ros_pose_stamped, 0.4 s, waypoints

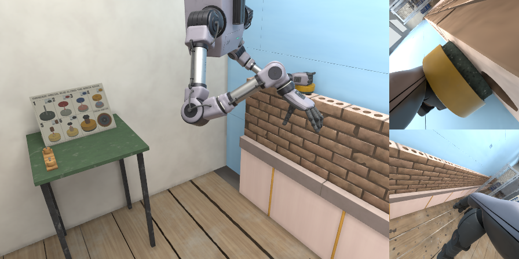R 446 -247 1159, 4 -1 -100, 100 -2 4, 96, tips 15 -12 123, 26 105 124, 5 106 125, -16 106 122, -40 102 103. L 384 573 1103, 44 90 -2, -90 44 3, 0, tips 14 -52 118, 21 -54 125, 5 -37 118, -11 -44 119, -34 -74 109. Base. Camera 539 -1246 1607, -43 79 -44, 89 46 -4
right_pose: {position: {x: 0.4464, y: -0.2468, z: 1.1588}, orientation: {x: 0.713, y: 0.700, z: 0.011, w: 0.018}}
right_gripper: {position: 0.0960}
right_thumb: {thumb_x: 0.0150, thumb_y: -0.0121, thumb_z: 0.1231}
right_index: {index_x: 0.0259, index_y: 0.1054, index_z: 0.1244}
right_middle: {middle_x: 0.0050, middle_y: 0.1063, middle_z: 0.1253}
right_ring: {ring_x: -0.0161, ring_y: 0.1062, ring_z: 0.1217}
right_little: {little_x: -0.0397, little_y: 0.1020, little_z: 0.1032}
left_pose: {position: {x: 0.3844, y: 0.5731, z: 1.1029}, orientation: {x: -0.369, y: 0.611, z: 0.381, w: 0.588}}
left_gripper: {position: 0.0000}
left_thumb: {thumb_x: 0.0145, thumb_y: -0.0521, thumb_z: 0.1185}
left_index: {index_x: 0.0211, index_y: -0.0544, index_z: 0.1247}
left_middle: {middle_x: 0.0050, middle_y: -0.0371, middle_z: 0.1184}
left_ring: {ring_x: -0.0105, ring_y: -0.0439, ring_z: 0.1192}
left_little: {little_x: -0.0338, little_y: -0.0745, little_z: 0.1092}
base: {forward: 0.0000, left: 0.0000, turn_left: 0.000}

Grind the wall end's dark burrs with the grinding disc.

right_pose: {position: {x: 0.4460, y: -0.2500, z: 1.1593}, orientation: {x: 0.713, y: 0.700, z: 0.010, w: 0.019}}
left_pose: {position: {x: 0.4179, y: 0.5411, z: 1.1058}, orientation: {x: -0.381, y: 0.590, z: 0.384, w: 0.599}}
left_thumb: {thumb_x: 0.0202, thumb_y: -0.0773, thumb_z: 0.1034}
left_index: {index_x: 0.0193, index_y: -0.0350, index_z: 0.1148}
left_middle: {middle_x: 0.0050, middle_y: -0.0376, middle_z: 0.1188}
left_ring: {ring_x: -0.0109, ring_y: -0.0438, ring_z: 0.1192}
left_little: {little_x: -0.0338, little_y: -0.0715, little_z: 0.1092}
